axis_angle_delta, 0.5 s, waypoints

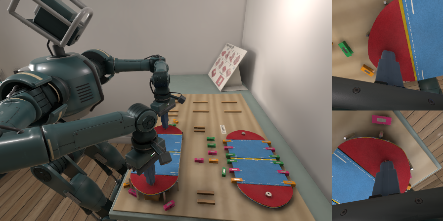R 419 -298 68, 0 -1 -100, -50 -86 1, 0. L 420 6 68, 2 0 -100, -49 -87 0, 0. Base. Camera 547 -679 494, -15 88 -45, 99 14 -7

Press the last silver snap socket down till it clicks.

right position: 0.3 -0.1 -0.3; rotation: 0.98 -0.17 0.04 0.1
left position: 0.3 -0.1 -0.2; rotation: -0.49 0.87 -0.04 0.2; gripper: 1.5
